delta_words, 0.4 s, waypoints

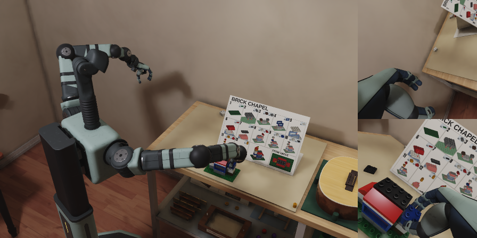R 235 1251 1376, -25 96 15, 52 0 86, 26, tips 13 19 104, 19 57 105, 5 57 105, -8 35 47. L -205 1003 1778, 0 100 0, -81 0 -58, 45, tips 13 -10 104, 20 -68 105, 5 -68 105, -8 -34 56. Base. Camera 1335, -1 58 81, 100 2 0

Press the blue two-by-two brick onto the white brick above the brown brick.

R left 3 down 6 away 2 tipaway 0 close 15t503530489i498484495m500485494r500500500 L right 0 close 1t500501500i500499500m500500500r500500500 B500500500
